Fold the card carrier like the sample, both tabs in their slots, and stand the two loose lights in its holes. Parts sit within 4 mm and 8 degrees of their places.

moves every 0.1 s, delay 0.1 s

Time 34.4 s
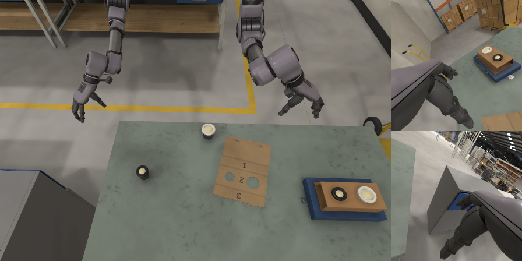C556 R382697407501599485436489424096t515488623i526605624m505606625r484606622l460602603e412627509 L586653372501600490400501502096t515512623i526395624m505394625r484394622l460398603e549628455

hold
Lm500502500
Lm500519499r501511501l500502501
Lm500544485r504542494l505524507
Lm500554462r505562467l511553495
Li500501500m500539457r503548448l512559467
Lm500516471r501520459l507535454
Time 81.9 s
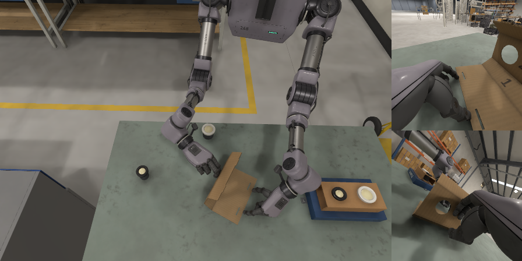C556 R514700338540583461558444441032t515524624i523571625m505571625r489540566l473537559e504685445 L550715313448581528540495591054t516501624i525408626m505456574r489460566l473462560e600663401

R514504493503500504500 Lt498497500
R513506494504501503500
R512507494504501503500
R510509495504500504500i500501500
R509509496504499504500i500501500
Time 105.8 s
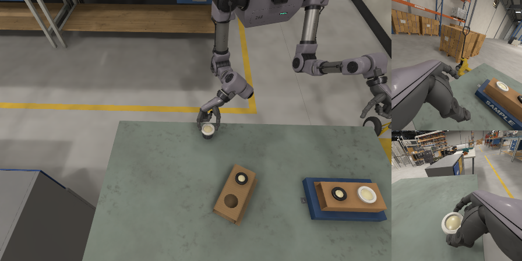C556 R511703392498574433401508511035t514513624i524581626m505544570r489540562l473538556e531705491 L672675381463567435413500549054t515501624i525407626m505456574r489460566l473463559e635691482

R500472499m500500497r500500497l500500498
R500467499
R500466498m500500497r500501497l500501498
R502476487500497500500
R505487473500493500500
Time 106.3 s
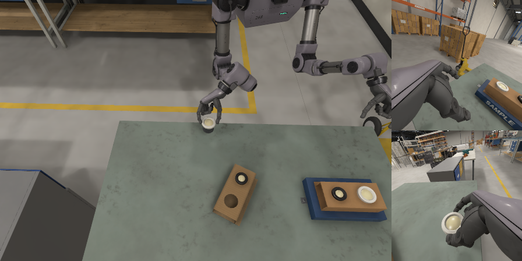C556 R511688391499574433401508510035t514512624i524580625m505544565r488541557l473538553e533703481 L672675381463567435413500549054t515501624i525407626m505456574r489460566l473463559e635691482

R508494460500490500500m500501498r500501499l500501498
R509497452500488500500
R510498448500487500500
R510499446500486500500
R511499446499486500500
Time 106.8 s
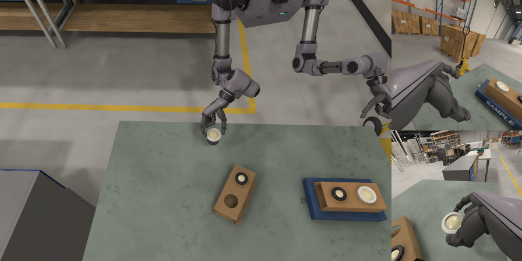C556 R516686370510575434401508493035t514512624i524580625m505545563r488542556l472539551e530699468 L672675381463567435413500549054t515501624i525407626m505456574r489460566l473463559e635691482

R511500446499486500500
R510499447499486500500
R510499447499486500500
R511499445499486500500
R511500447499486500500
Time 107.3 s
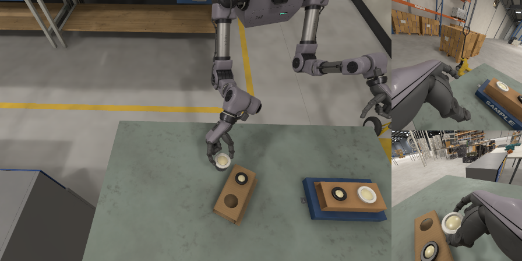C556 R522686342527575439406507468035t514512624i524580625m505545563r488542556l472539551e529689450 L672675381463567435413500549054t515501624i525407626m505456574r489460566l473463559e635691482

R510503450499487500500
R509505454500488500500
R507507464500491500500
R505507472499493500500
R503506485
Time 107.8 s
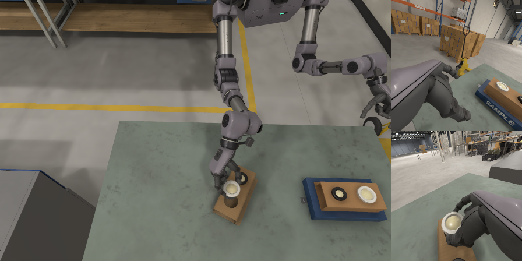C556 R528688316540575447416508447035t514512624i524580625m505545563r488542556l472539551e531672433 L672675381463567435413500549054t515501624i525407626m505456574r489460566l473463559e635691482

hold
hold
hold
R501503500
R502506500
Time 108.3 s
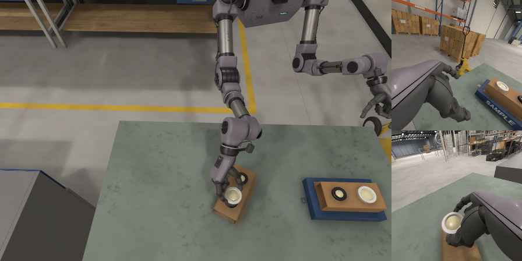C556 R528689313541574447417507445035t514512624i524580625m505545563r488542556l472539551e531672433 L672675381463567435413500549054t515501624i525407626m505456574r489460566l473463559e635691482

R502509500
R501510500
R500514500
R499518500
R500521500
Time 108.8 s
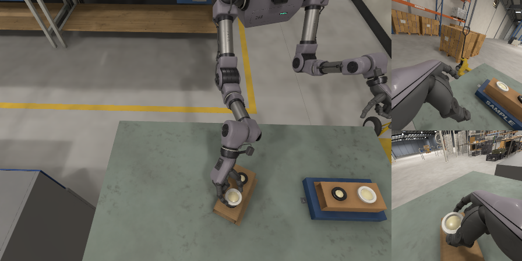C556 R529695313541574447417507445035t514512624i524580625m505545563r488542556l472539551e532673434 L672675381463567435413500549054t515501624i525407626m505456574r489460566l473463559e635691482

R500520500
R500516500
R500510500
R500505500
hold
